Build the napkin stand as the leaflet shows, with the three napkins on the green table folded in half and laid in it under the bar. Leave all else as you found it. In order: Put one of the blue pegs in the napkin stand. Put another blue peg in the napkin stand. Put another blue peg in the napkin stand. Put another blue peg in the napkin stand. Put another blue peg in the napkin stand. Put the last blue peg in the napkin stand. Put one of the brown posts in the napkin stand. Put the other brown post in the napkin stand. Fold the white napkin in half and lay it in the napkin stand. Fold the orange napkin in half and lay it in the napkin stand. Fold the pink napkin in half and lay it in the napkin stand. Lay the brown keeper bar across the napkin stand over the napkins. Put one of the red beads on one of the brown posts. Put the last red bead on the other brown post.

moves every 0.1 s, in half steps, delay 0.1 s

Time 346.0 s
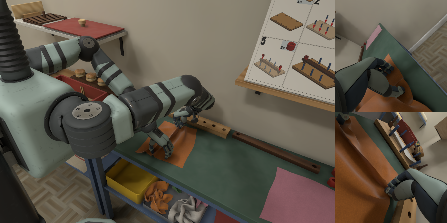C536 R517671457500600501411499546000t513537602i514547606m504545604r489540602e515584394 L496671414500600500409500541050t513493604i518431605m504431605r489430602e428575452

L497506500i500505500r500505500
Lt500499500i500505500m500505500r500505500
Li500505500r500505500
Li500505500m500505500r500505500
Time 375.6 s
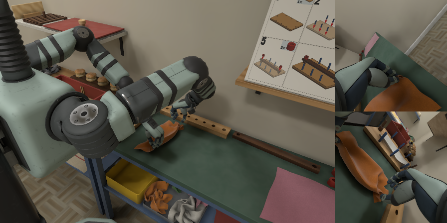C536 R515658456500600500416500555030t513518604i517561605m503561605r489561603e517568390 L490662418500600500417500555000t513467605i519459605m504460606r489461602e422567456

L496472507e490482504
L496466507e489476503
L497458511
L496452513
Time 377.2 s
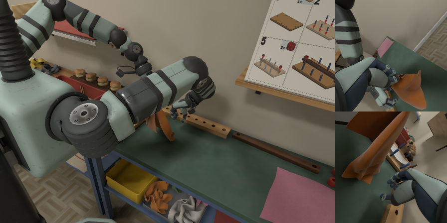C536 R515658456500600500416500555030t513518604i517561605m503561605r489561603e517568390 L490617436500600500417500555000t513467605i519459605m504460606r489461602e405540456

L500444528e487492502
L500448528
L500452525
L499456521
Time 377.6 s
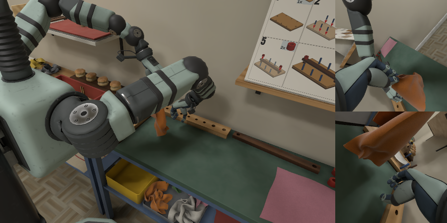C536 R515658456500600500416500555030t513518604i517561605m503561605r489561603e517568390 L490606442500600500417500555000t513467605i519459605m504460606r489461602e402537455

L499462518
L499470516
L499474513
L499480510
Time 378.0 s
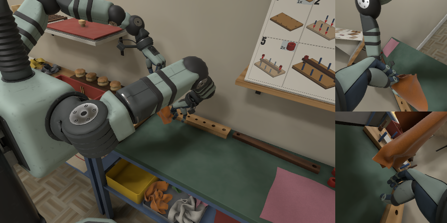C536 R515658456500600500416500555030t513518604i517561605m503561605r489561603e517568390 L491599446500600500417500555000t513467605i519459605m504460606r489461602e401535454

L499486507
hold
hold
hold
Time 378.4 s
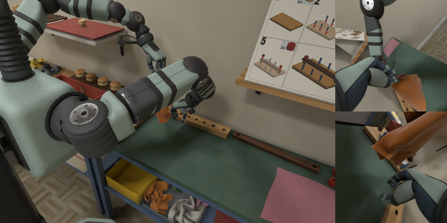C536 R515658456500600500416500555030t513518604i517561605m503561605r489561603e517568390 L491597447499600500417500555000t513467605i519459605m504460606r489461602e401535454

hold
hold
hold
hold
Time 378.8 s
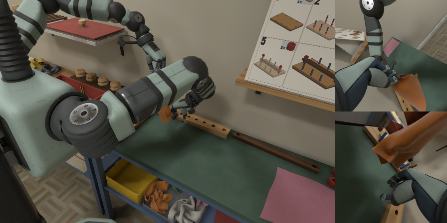C536 R515658456500600500416500555030t513518604i517561605m503561605r489561603e517568390 L491597447499600500417500555000t513467605i519459605m504460606r489461602e401535454

hold
hold
hold
hold
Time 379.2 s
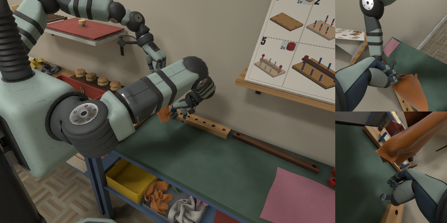C536 R515658456500600500416500555030t513518604i517561605m503561605r489561603e517568390 L491597447499600500417500555000t513467605i519459605m504460606r489461602e401535454

hold
hold
hold
hold
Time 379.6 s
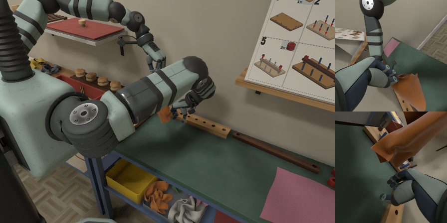C536 R515658456500600500416500555030t513518604i517561605m503561605r489561603e517568390 L491597447499600500417500555000t513467605i519459605m504460606r489461602e401535454

hold
hold
hold
hold
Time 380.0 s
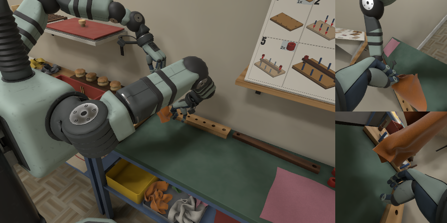C536 R515658456500600500416500555030t513518604i517561605m503561605r489561603e517568390 L491597447499600500417500555000t513467605i519459605m504460606r489461602e401535454

hold
hold
hold
hold
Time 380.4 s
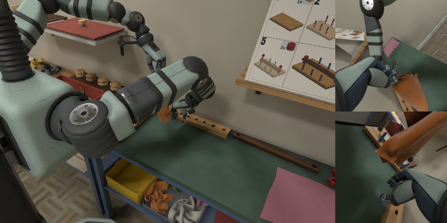C536 R515658456500600500416500555030t513518604i517561605m503561605r489561603e517568390 L491597447500600500417500555000t513467605i519459605m504460606r489461602e401535454

hold
hold
hold
hold
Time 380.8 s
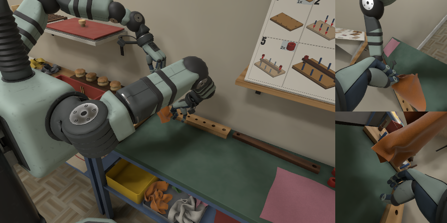C536 R515658456500600500416500555030t513518604i517561605m503561605r489561603e517568390 L491597447500600500417500555000t513467605i519459605m504460606r489461602e401535454

hold
hold
hold
hold
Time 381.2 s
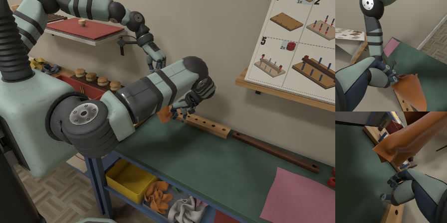C536 R515658456500600500416500555030t513518604i517561605m503561605r489561603e517568390 L491597447500600500417500555000t513467605i519459605m504460606r489461602e401535454

hold
hold
hold
hold
hold
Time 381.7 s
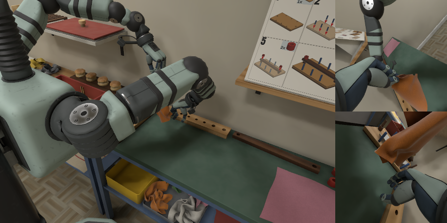C536 R515658456500600500416500555030t513518604i517561605m503561605r489561603e517568390 L491597447499600500417500555000t513467605i519459605m504460606r489461602e401535454

hold
hold
hold
hold
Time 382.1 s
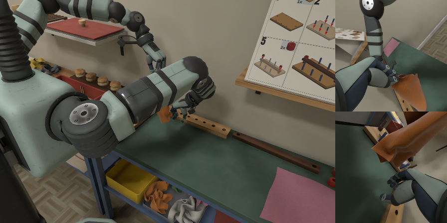C536 R515658456500600500416500555030t513518604i517561605m503561605r489561603e517568390 L491597447500600500417500555000t513467605i519459605m504460606r489461602e401535454

L497498497500496500500
L500500497500494500500
L500502497501492499500
L501504496501488499500
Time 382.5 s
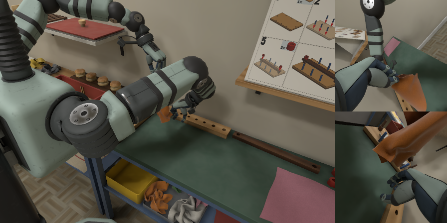C536 R515658456500600500416500555030t513518604i517561605m503561605r489561603e517568390 L491597447499600500415500553000t513467605i519459605m504460606r489461602e401534454

L503502494499484499500
L504504493499482499500
L503504494500480500500
L504504493500480500500
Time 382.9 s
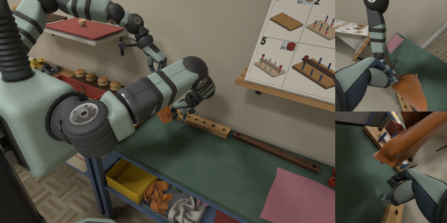C536 R515658456500600500416500555030t513518604i517561605m503561605r489561603e517568390 L492599446500600500409500541000t513467605i519459605m504460606r489461602e401534453

L506506494500478500500
L506506494500478500500
L506504494501478499500
L504504493501478499500
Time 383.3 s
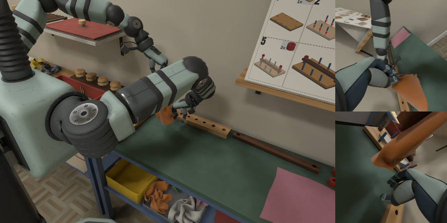C536 R515658456500600500416500555030t513518604i517561605m503561605r489561603e517568390 L494600445500600500403500526000t513467605i519459605m504460606r489461602e402533452

L504506493500480500500
L506506494500480500500t503473487
L506506494500478500500
L504506493500478500500
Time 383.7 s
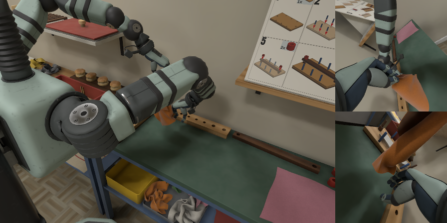C536 R515658456500600500416500555030t513518604i517561605m503561605r489561603e517568390 L496602444500600500400500510000t513467605i519459605m504460606r489461602e404532450

L503506491500478500500
L503510489500480500500
L500518483500484500500
L494526480500486500500
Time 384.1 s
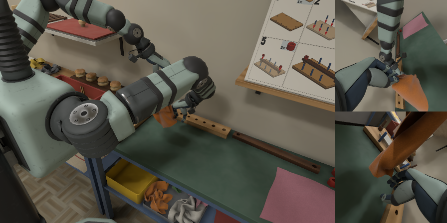C536 R515658456500600500416500555030t513518604i517561605m503561605r489561603e517568390 L497604442500600500400500494000t513467605i519459605m504460606r489461602e406532447

L490532476
L487534473e511514506
L483534472e510514507
L480534472500498500500e510512504
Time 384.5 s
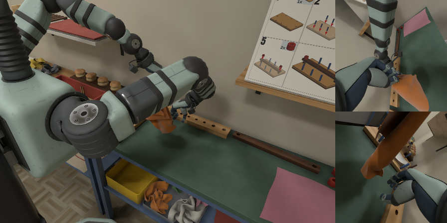C536 R515658456500600500416500555030t513518604i517561605m503561605r489561603e517568390 L496611436500600499401500489000t513467605i519459605m504460606r489461602e408533448

L481534471
L480534469
L478532471
L478530471
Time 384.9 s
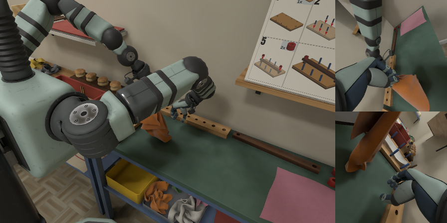C536 R515658456500600500416500555030t513518604i517561605m503561605r489561603e517568390 L492619430500600499401500488000t513467605i519459605m504460606r489461602e410535448

L477532469
L477532469
L478532471
L478532471
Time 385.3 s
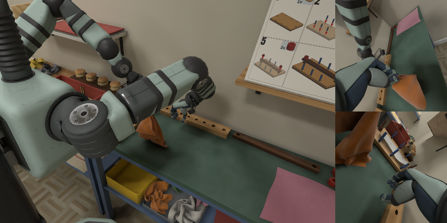C536 R515658456500600500416500555030t513518604i517561605m503561605r489561603e517568390 L487627423500600500401500488000t513467605i519459605m504460606r489461602e413536447

L478532471
L478530471
L478528473
L480526475
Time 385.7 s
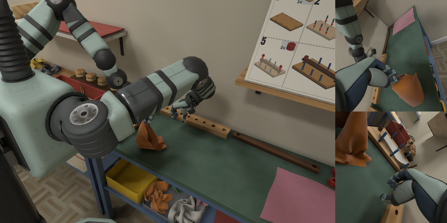C536 R515658456500600500416500555030t513518604i517561605m503561605r489561603e517569390 L483634417500600500401500488000t513467605i519459605m504460606r489461602e417539445

L484522479
L486518483
L490512487
L493508490
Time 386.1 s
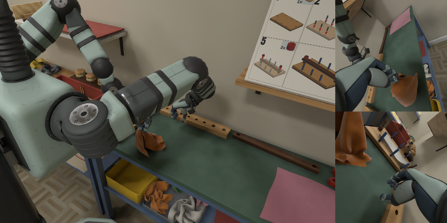C536 R515658456500600500416500555030t513518604i517561605m503561605r489561603e517569390 L480639413500600499401500488000t513467605i519459605m504460606r489461602e420540443

L494504494
hold
L496500499
hold
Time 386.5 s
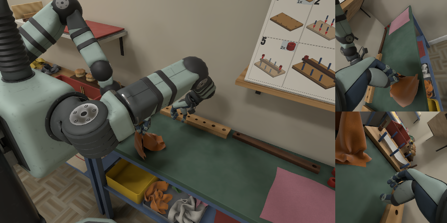C536 R515658456500600500416500555030t513518604i517561605m503561605r489561603e517569390 L480640412500600500401500488000t513467605i519459605m504460606r489461602e421541443

hold
L497498500
hold
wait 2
R494498494500502500500t500501500i500499500m500499500r500498500 L496498499500502500500
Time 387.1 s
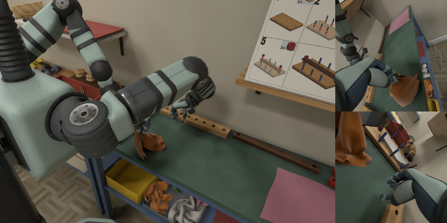C536 R515658456500600500416500555030t513518604i517561605m503561605r489561603e517569390 L480640412500600500401500488000t513467605i519459605m504460606r489461602e421541443

R491498489m499500500 L494500497
R488496483500504500500t500507499i500496500m500498500 L491502497501504499500
R487496479500506500500t500501500i500499500m500499500 L489502494501506499500
R484496473500506500500t500503500i500498500 L486500495500506500500
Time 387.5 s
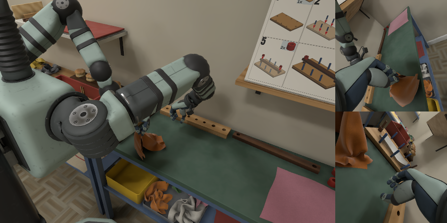C536 R514658453500600500418500558024t513522604i517558605m503560605r489559603e518565388 L479640412500600500400500492000t513467605i519459605m504460606r489461602e420541444

R481496471500506500500t501511497i500493498m500496499 L484502493500506500500
R480496469500508500500t500501500i500499500m500499500 L484502493500508500500
R481498468499508499500t500497500m500499500 L484502493500508500500e493510518
R481498468499508499500t499494502 L484502493500508500500e492510520
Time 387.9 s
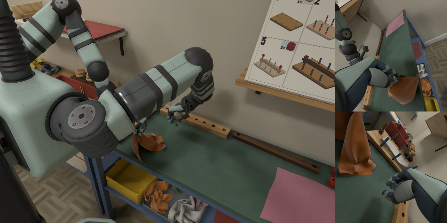C536 R510658446500600500422500562019t513524604i517556605m503558605r489559603e519559385 L476641410500600500400500497000t513467605i519459605m504460606r489461602e419542446

R480496469500508500500 L484502496500508500500e494506511
R480496469500508500500 L484504496500508500500e494502509
R480498469500508500500 L487502493500506500500e494504509
R480500469500508500500 L489502494500506500500e494504509
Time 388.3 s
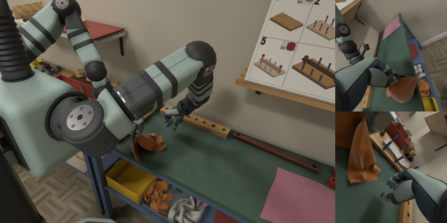C536 R506658439500600500426500567023t513521605i517557605m503558605r489559603e519554381 L473642409500600500400500503000t513467605i519459605m504460606r489461602e418542447

R481502471500508500500 L490502496
R483502472500508500500 L491500497500504500500
R484504476500508500500 L491500497
R487506482500508500500
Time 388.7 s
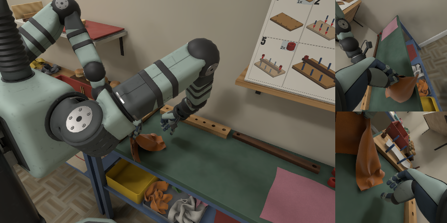C536 R503658433500600500430500572023t513521605i517557605m503558605r489559603e520552378 L472642409500600500400500506000t513467605i519459605m504460606r489461602e417542448

R489506486500508500500
R491504489500506500500
R491502492
hold
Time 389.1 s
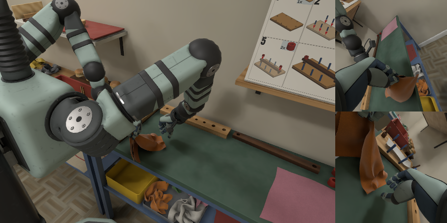C536 R501660431500600500433500575023t513521605i517557605m503558605r489559603e521552377 L471642409500600500400500506000t513467605i519459605m504460606r489461602e417542448

hold
hold
R493504496500504500500
R486510492500506500500
R481514490500506500500
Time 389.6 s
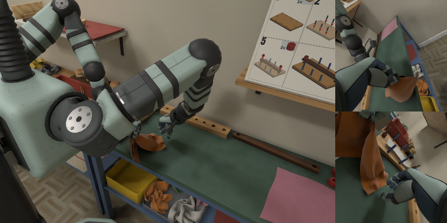C536 R500661430500600500435500576023t513521605i517557605m503558605r489559603e521553377 L471642409500600500400500506000t513467605i519459605m504460606r489461602e417542448

R483516492500508500500
R483518492500508500500
R484520490500506500500
R486522492500504500500
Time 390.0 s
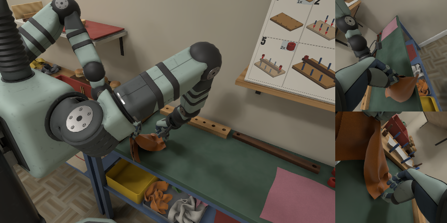C536 R497665429500600500439500579023t513521605i517557605m503558605r489559603e522556378 L471642409500600500400500506000t513467605i519459605m504460606r489461602e417542448

R491524494
R493522496500502500500
R494516497
R496508499
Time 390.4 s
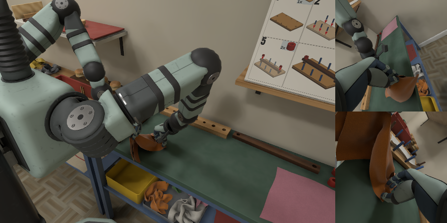C536 R495670427499600500441500580023t513521605i517557605m503558605r489559603e522560379 L471642409500600500400500506000t513467605i519459605m504460606r489461602e417542448

hold
hold
Rt500504499i500498500m500499500r500497500
Rt500507499i500495500m500496500r500494500
Rt500506500r500494500
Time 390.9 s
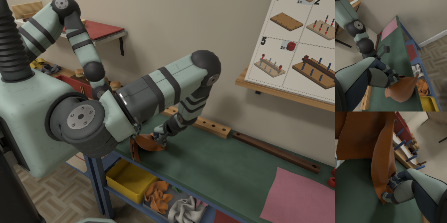C536 R495670427499600500441500580019t513524604i517555605m503557605r489556603e522560379 L471642409500600500400500506000t513467605i519459605m504460606r489461602e417542448

Ri500495500m500496500r500494500
Rt500503500i500495500m500496500r500494500
Rt500504500i500495500m500496500r500494500
Rt500505500i500495500m500496500r500494499
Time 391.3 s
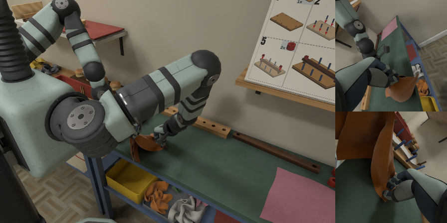C536 R495670427499600500441500580009t513529605i517549606m503551605r489548603e522560379 L471642409500600500400500506000t513467605i519459605m504460606r489461602e417542448

Ri500494500m500495500r500494499
Rt500505500i500494500m500495500r500494500
Rt500506500i500493499m500495500r500495500
Rt500507500i500493498m500495500r500495500
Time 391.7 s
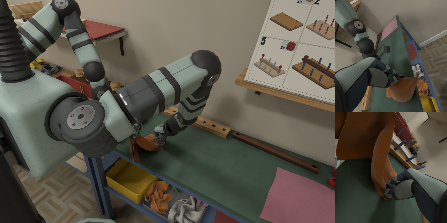C536 R495670427499600500441500580001t513531606i518545606m503546605r489541602e522560379 L471642409500600500400500506000t513467605i519459605m504460606r489461602e417542448

Rt500509499i500493498m500495500
Rt500504499i500496499m500494500
Rt500504498m500493499
Rt501518495i498491497m501496498
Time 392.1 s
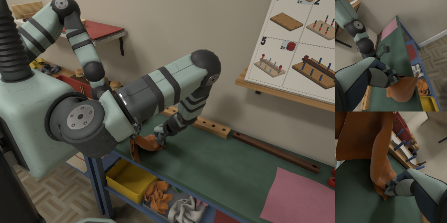C536 R495670428499600500440499580000t512531606i518543606m503542607r489538602e522560379 L471642409500600500400500506000t513467605i519459605m504460606r489461602e417542448

Rt503529490i498487495m501494496
Rt504536484i498483492m501492494
hold
hold
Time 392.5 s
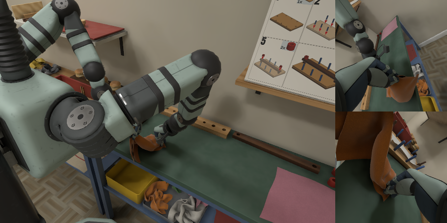C536 R495670427499600500440499580000t512534606i518544606m502541605r489538602e522560379 L471642409500600500400500506000t513467605i519459605m504460606r489461602e417542448

Rm502493496
R500502500t505533485
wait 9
R497498500 L499498499500502500500
R497494500 L499498499500504500500
R499488501 L497498500500504500500
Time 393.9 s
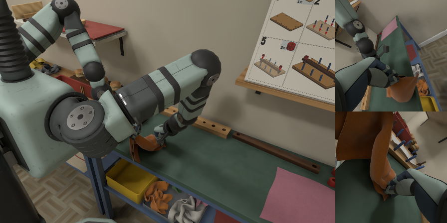C536 R495670427499600500441500580000t512534606i518544606m502541605r489538602e522559379 L472642409499600500400499507000t513467605i519459605m504460606r489461602e417542448

R499482501 L497498500499506499500
R496476501500498497500 L497496497499508499500
R496474504 L497496500500508500500
R499472510500496500500 L499496499501510499500
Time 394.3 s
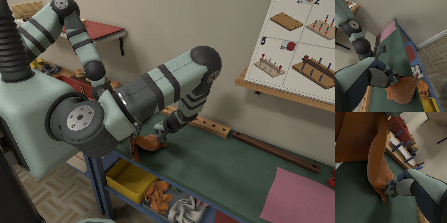C536 R495666428501600500440500580000t511535606i518545606m502541605r489538602e521555379 L471642409500600500401500512000t513467605i519459605m504460606r489461602e416543450

R499470513500492500500 L499496499501512499500
R500470514500492500500 L499496499500514500500
R499472516500492500500 L499496499499514499500
R497472514500490500500 L497496500500512500500
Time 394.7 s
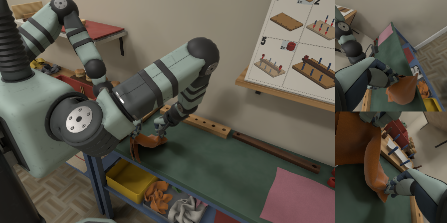C536 R496660431500600500436500577000t511535606i518545606m502541605r489538602e519551378 L472641409500600500402500521000t513467605i519459605m504460606r489461602e414544452

R499472516500490500500 L496496499500512500500
R499472516500492500500 L497496497500512500500
R499472516500492500500 L499496499500512500500
R499472516500492500500 L499496499500514500500
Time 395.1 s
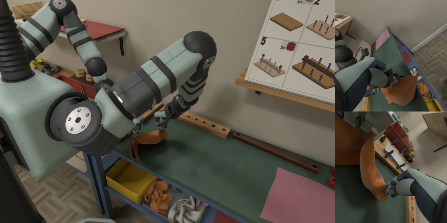C536 R496654435500600500431500572000t511535606i518545606m502541605r489538602e517547379 L472640408500600500405500530000t513467605i519459605m504460606r489461602e412544454

R499474516500490500500 L497496500499514499500
R499474516500490500500 L497496500499512499500
R500476517500490500500 L497496500500512500500
R499476516500490500500 L499496499500512500500
